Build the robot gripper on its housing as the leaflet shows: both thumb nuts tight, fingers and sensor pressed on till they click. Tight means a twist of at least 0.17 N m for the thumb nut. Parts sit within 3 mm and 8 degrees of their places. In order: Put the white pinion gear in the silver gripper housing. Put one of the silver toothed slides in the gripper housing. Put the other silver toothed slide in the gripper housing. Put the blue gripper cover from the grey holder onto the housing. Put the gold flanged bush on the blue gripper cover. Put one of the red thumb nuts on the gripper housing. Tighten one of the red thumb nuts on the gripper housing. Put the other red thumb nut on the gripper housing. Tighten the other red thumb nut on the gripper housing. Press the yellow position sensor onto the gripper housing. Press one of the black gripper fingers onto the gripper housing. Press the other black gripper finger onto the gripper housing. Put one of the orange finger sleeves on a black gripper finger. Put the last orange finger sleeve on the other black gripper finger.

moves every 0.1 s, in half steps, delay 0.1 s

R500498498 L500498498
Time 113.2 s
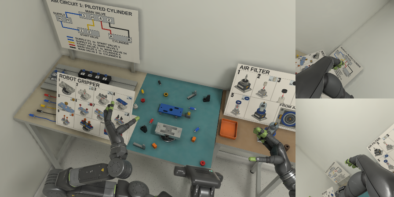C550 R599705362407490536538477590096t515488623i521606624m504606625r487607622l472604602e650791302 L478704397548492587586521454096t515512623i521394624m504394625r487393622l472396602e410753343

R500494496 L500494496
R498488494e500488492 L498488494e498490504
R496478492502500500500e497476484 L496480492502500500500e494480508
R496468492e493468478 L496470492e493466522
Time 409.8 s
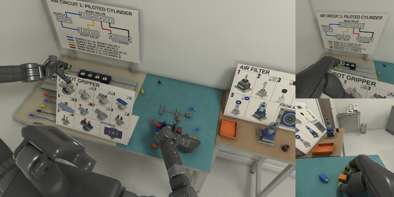C550 R561789416535574557585501447010t515529625i516564626m506544574r490540565l478539559e536749325 L411712455557581513523500403096t515512623i521394624m504394625r487393622l472396602e343639372

Rt499505500i500493500
Rt500504500i501493500
Rt500505500i501493500
Rt500502499i500496499
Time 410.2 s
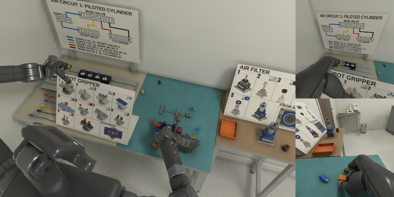C550 R561789416535574557585501447004t515532625i516559627m506544574r490540565l478539559e536749325 L411712455557581513523500403096t515512623i521394624m504394625r487393622l472396602e343639372

Rt501506498i501493497m500500498r500500499l500500499
Rt501508497i501492496m500500497r500500497l501500497
R500494497t501510497i502492497m500500497
R500488497i501492498m500500497r500500497
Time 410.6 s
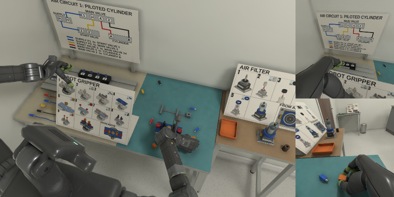C550 R561788416535574557585501447003t515533624i516558625m506544572r491540563l479539557e536749325 L411712455557581513523500403096t515512623i521394624m504394625r487393622l472396602e343639372

R502480499t500508498m500500497r500500497l500500498
R502478499m500500497l500500498
R502474499t501508498m500500497r499500497l500500498
R500476497
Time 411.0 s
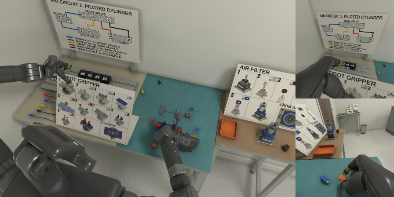C550 R561785416535574557585501447003t515533624i516558626m506544568r490540560l479539555e537748325 L411712455557581513523500403096t515512623i521394624m504394625r487393622l472396602e343639372

R500484497m500500497r500501498l500501498
hold
hold
R497480500500498500500m500500499r499501499l500501499
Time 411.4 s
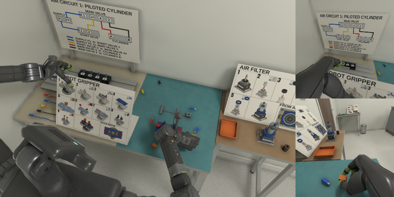C550 R561783416535574557585501447003t515533624i516558626m507544566r490541558l479540553e537748325 L411712455557581513523500403096t515512623i521394624m504394625r487393622l472396602e343639372

R491460501500496500500e512490503
R472432506500492500500e513486508
R450414509498488501500e507486517
R431402513498486501500e497488527
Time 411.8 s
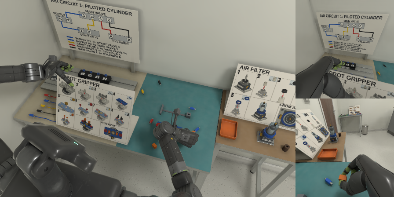C550 R555771417532575558588501452003t515533624i516558626m507544565r490542557l478541552e539746327 L411712455557581513523500403096t515512623i521394624m504394625r487393622l472396602e343639372

R422404515500486500500e490488537
R420416516500486500500e482488540
R426436514498488501500e478488538
R447468512498490501500
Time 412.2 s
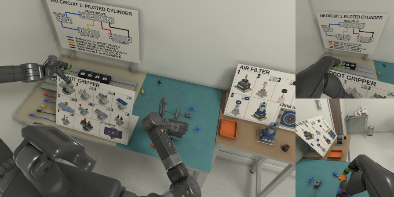C550 R537753420525575561592501461003t515533624i516558626m507544565r490542557l478541552e536744334 L411712455557581513523500403096t515512623i521394624m504394625r487393622l472396602e343639372

R469502505
R488524501501496502500
R496528498501496502500
R500518497
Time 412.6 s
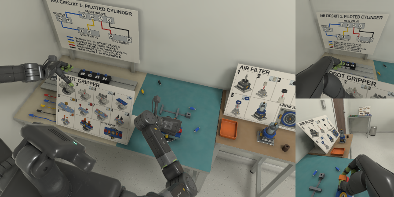C550 R534757421523576561593501464003t515533624i516558626m507544565r490542557l478541552e534745334 L411712455557581513523500403096t515512623i521394624m504394625r487393622l472396602e343639372

hold
hold
hold
R500502497
R502504496502498499500
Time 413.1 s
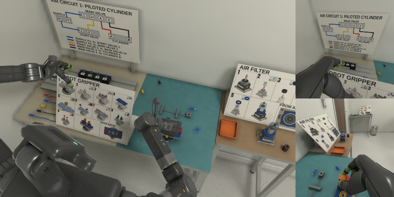C550 R534758421523576561593501464003t515533624i516558626m507544565r490542557l478541552e533745334 L411712456557581513523500403096t515512623i521394624m504394625r487393622l472396602e343639372

R502506496
R503508498
R502510499
R500510497
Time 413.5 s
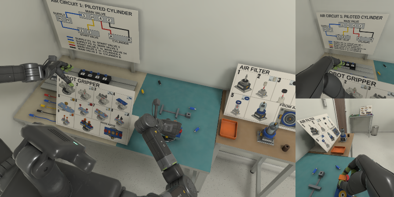C550 R535760421523575562594501465003t515533624i516558626m507544565r490542557l478541552e533746333 L411712455557581513523500403096t515512623i521394624m504394625r487393622l472396602e343639372

hold
hold
hold
R502504499
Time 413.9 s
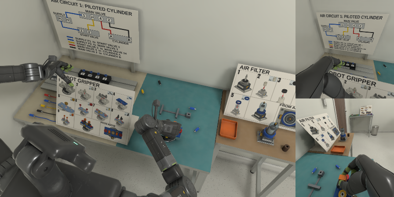C550 R534761421523575562594501465003t515533624i516558626m507544565r490542557l478541552e533746333 L411712455557581513523500403096t515512623i521394624m504394625r487393622l472396602e343639372

R502508499
R500510497
R500508497
hold
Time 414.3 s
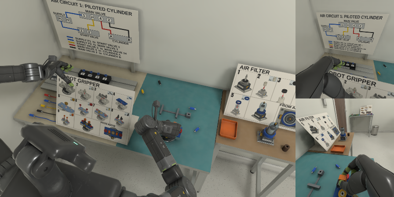C550 R534763421523575562594501465003t515533624i516558626m507544565r490542557l478541552e533747332 L411712455557581513523500403096t515512623i521394624m504394625r487393622l472396602e343639372

R502502496t501506499i501494498r500501500
Rt500502500i500498500r500501500
Rt500499500i500501500r500499500
Ri500501500r500499500
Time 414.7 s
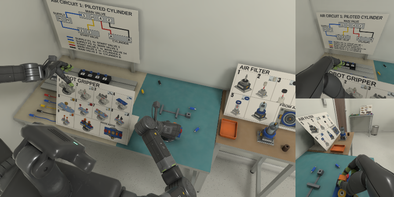C550 R534764421523575562594501465005t515532625i516559626m507544565r490542557l478541552e533747332 L411712455557581513523500403096t515512623i521394624m504394625r487393622l472396602e343639372

R502498499t500498499i500502499
Rt500498500i499503500
Rt500494500i499507500m500500501r500500501l500500501
Rt500495500i499507500m500501503r500499504l501498503
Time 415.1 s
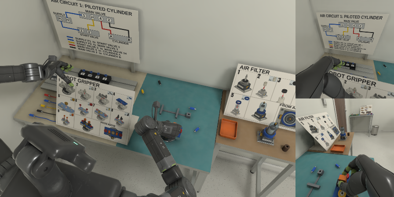C550 R534764421523575562594501465010t515529624i515562626m507544565r490541558l478541552e533747332 L411712455557581513523500403096t515512623i521394624m504394625r487393622l472396602e343639372

Rt501498500i500504499m500500504
Rt500501500m500500504l501498503
Rm500501503r500500502l501499503
Rt500501500m500500502r500500502l500500502
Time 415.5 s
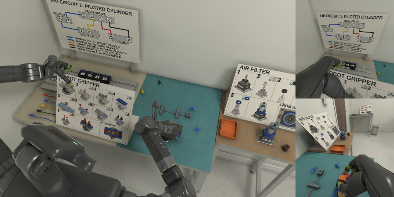C550 R534764421523575562594501465014t515527624i515566625m507545570r490540562l479538557e533747332 L411712455557581513523500403096t515512623i521394624m504394625r487393622l472396602e343639372

Rm499500502r500500502l500500502
R500496497r500500502l500500502
R501494494m500500502r500500502
R500486493r500500502
R499480488m500500502l500501501
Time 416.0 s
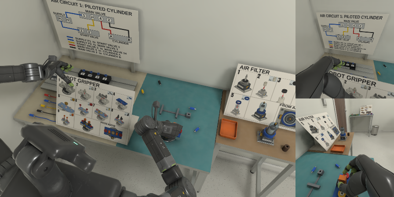C550 R534763420523575562594501465013t515527624i515567625m506544572r490540565l479538559e533747332 L411712456557581513523500403096t515512623i521394624m504394625r487393622l472396602e343639372

R498470487r500500501e510492503
R495466484m500499501e511492505
R497468485
R496474488
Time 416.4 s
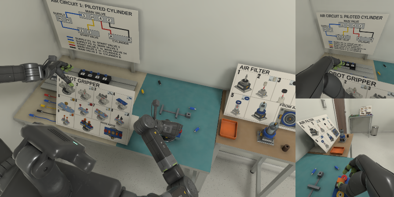C550 R533757418523575562594501465013t515527624i515567625m506544574r490540566l478539560e535746332 L411712455557581513523500403096t515512623i521394624m504394625r487393622l472396602e343639372

R500484493
hold
hold
R499490496500494500500t500498500i500502500
R499484491500486500500
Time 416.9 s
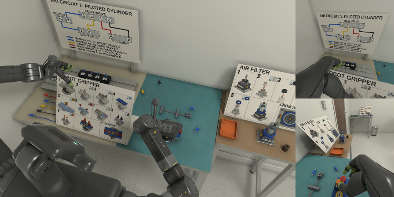C550 R533755417523575562594501465013t515527624i515567625m506543574r490540566l478539560e535745332 L411712455557581513523500403096t515512623i521394624m504394625r487393622l472396602e343639372

R492490479500478500500
R485508466500470500500
R475534452500454500500e549510415
R469554441502442499500e563502387
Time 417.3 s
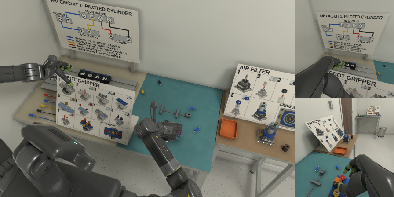C550 R530755413511575565598501483016t515525624i515568625m506543574r490540566l478539560e542747322 L411712456557581513523500403096t515512623i521394624m504394625r487393622l472396602e343639372

R467566438503436500500e568488376
R468570442501434502500e567472382
R469572451501436502500e560460399
R469570461501440502500e549458422
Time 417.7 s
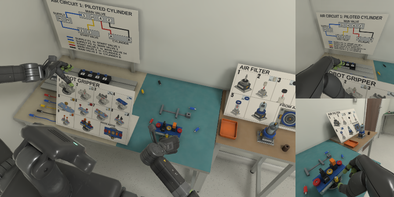C550 R523768401482575564596500527016t515525624i515568625m506543574r490540566l478539560e556742299 L411712455557581514523500403096t515512623i521394624m504394625r487393622l472396602e343639372

R471562481501448502500e534466455
R476552500500456500500
R483536515500468500500
R490522517500478500500
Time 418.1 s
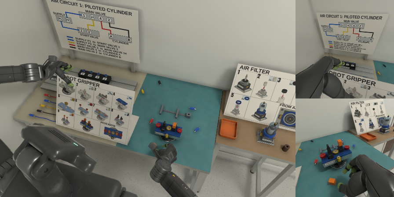C550 R515781398460575553580500560016t515525624i515568625m506543574r490540566l478539560e561737294 L411712455557581514523500403096t515512623i521394624m504394625r487393622l472396602e343639372

R495510511
R498502504
hold
hold
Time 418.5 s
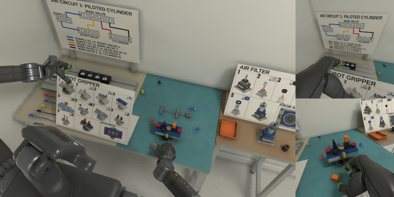C550 R515783399457575551577501564016t515525624i515568625m506543574r490540566l478539560e561737295 L411712455557581514523500403096t515512623i521394624m504394625r487393622l472396602e343639372

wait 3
R501498502
hold
hold
R500500500
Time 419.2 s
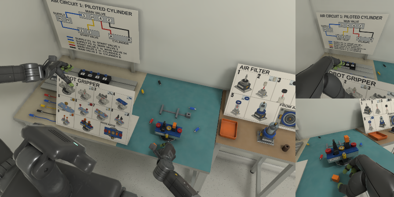C550 R515783399457574551577500564016t515525624i515568625m506543574r490540566l478539560e561737295 L411712455557581514523500403096t515512623i521394624m504394625r487393622l472396602e343639372

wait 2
R495504506
R488512514502502499500
R485518521502504499500
R485520523
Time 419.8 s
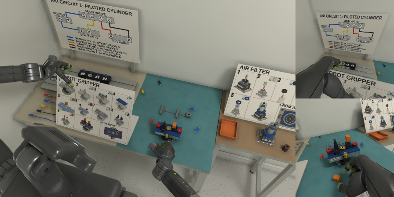C550 R513785402458574552578500563016t515525624i515568625m506543574r490540566l478539560e558740297 L411712455557581514523500403096t515512623i521394624m504394625r487393622l472396602e343639372

R488518521
R490514517
R494508509
R496504505t500503500i499499500
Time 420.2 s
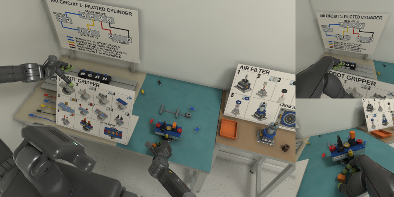C550 R510788406458574552578500562016t515525624i515568625m506543574r490540566l478539560e555743300 L411712455557581514523500403096t515512623i521394624m504394625r487393622l472396602e343639372

Rt500505500i499496500
Rt500505500i500496500
Rt500505500i500496500
R502498499t500504500i500496500
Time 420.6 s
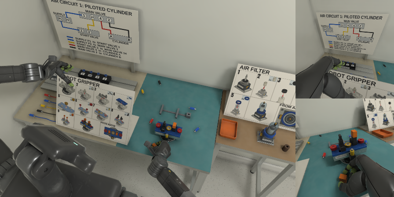C550 R510789406459574552578500562009t515530624i515565625m506543574r490540566l478539560e554744300 L411712455557581514523500403096t515512623i521394624m504394625r487393622l472396602e343639372

Rt500504500i500496500
Rt500504500i500495500
Rt500504500i501495500
Rt500501499i500498499
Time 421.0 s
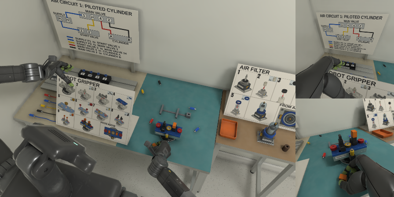C550 R510789406459574552578500562003t515534625i515561626m506543574r490540566l478539560e554744300 L411712455557581514523500403096t515512623i521394624m504394625r487393622l472396602e343639372

Rt501505498i501495498m500500499r500500499l501500499
Rt501507498i501494498m500500497r500500497l501500497
R502494499
R502488499m500500497r500500497l500500497
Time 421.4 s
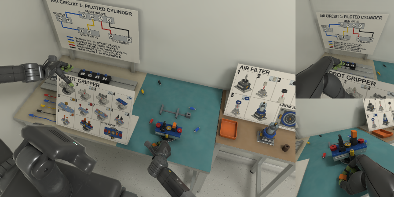C550 R510788406458574552578500562002t515535624i516560625m507543572r490540563l479539557e554744300 L411712455557581514523500403096t515512623i521394624m504394625r487393622l472396602e343639372

R502480499i501494498m500500497r500500497l500500498
R500478500m500500497l500500498e509490506
R500476500m500500497r500500497l500501498e509490506
R499476498e508492504
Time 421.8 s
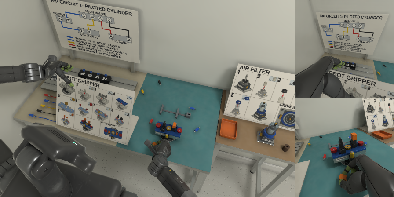C550 R510785406459574552578499562002t515535624i516560625m507544568r490540561l479540555e556742301 L411712455557581514523500403096t515512623i521394624m504394625r487393622l472396602e343639372

R500484497m500500497r500501498l500501498e506496501
Re503498500
hold
Rm500501499r500501499
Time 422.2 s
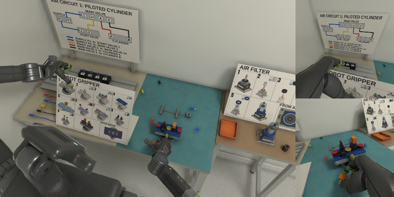C550 R510783406459574552578500562002t515535624i516560625m507544565r490541558l478541553e557741301 L411712455557581514523500403096t515512623i521394624m504394625r487393622l472396602e343639372

hold
R501490502501506502500
R502472503501518502500
R505448511500534500500
R513426525500552500500e454528556
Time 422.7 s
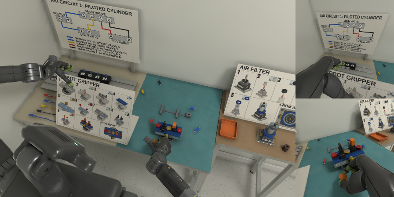C550 R511777407465574557585500552003t515535624i516560625m507545565r490541558l478541553e554744303 L411712455557581514523500403096t515512623i521394624m504394625r487393622l472396602e343639372

R521412539500564500500e438530585
R527406550500570500500e425524607
R529412553500570500500e420510621
R530422555500568500500e424492620
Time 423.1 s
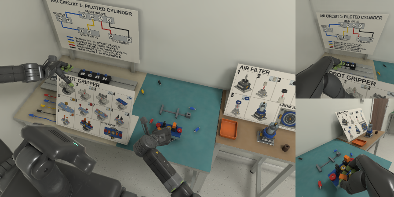C550 R517760417494574567600500509003t515535624i516560625m507545565r490541558l478541553e540748322 L411712455557581514523500403096t515512623i521394624m504394625r487393622l472396602e343639372

R526446546500556500500e436484599
R518480531500540500500e454486563
R512510516500528500500
R508524507500522500500
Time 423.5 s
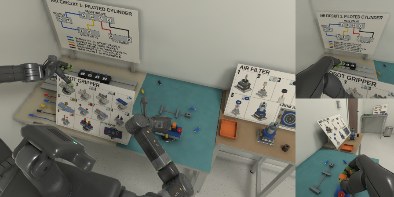C550 R521755425514574566598501478003t515535624i516560625m507545565r490541558l478541553e529746336 L411712456557581513523500403096t515512623i521394624m504394625r487393622l472396602e343639372

R503524500500518500500
hold
R499502498
hold
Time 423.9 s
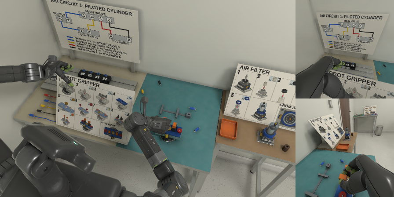C550 R521758425520574564596500470003t515535624i516560625m507545565r490541558l478541553e526746337 L411712455557581513523500403096t515512623i521394624m504394625r487393622l472396602e343639372

hold
hold
hold
R502498496
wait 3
R503500498
R503502498
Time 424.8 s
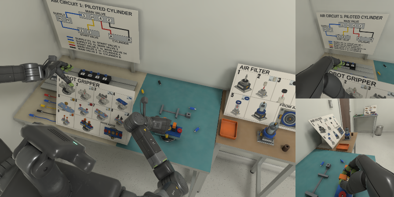C550 R522758425519574564596500471003t515535624i516560625m507545565r490541558l478541553e526747337 L411712455557581513523500403096t515512623i521394624m504394625r487393622l472396602e343639372

R502506499
R500508497
R500510497
R500510497
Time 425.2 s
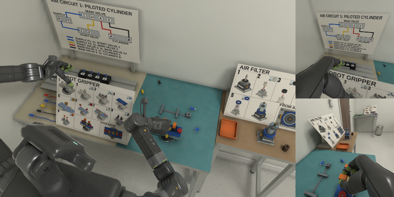C550 R522760425519574564596500471003t515535624i516560625m507545565r490541558l478541553e526747337 L411712455557581513523500403096t515512623i521394624m504394625r487393622l472396602e343639372

hold
hold
hold
R502502499
R499508498
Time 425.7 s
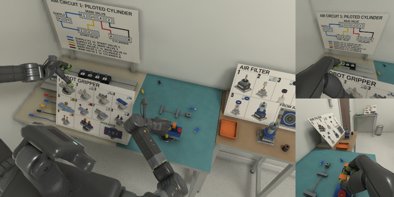C550 R522761425519574564596500471003t515535624i516560625m507545565r490541558l478541553e525747336 L411712455557581513523500403096t515512623i521394624m504394625r487393622l472396602e343639372

R499510498
R496508498
R497504500
R497502500
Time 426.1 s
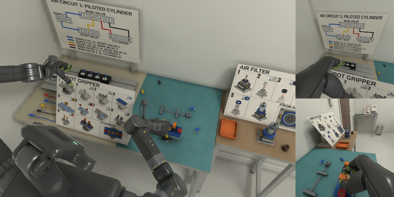C550 R521763425520574564596500471003t515535624i516560625m507545565r490541558l478541553e524748336 L411712455557581513523500403096t515512623i521394624m504394625r487393622l472396602e343639372

R500500497
Rt501505499i500496499r500501499
Rt500502500i500498500r500501500
Rt500499500i500501500r500499500
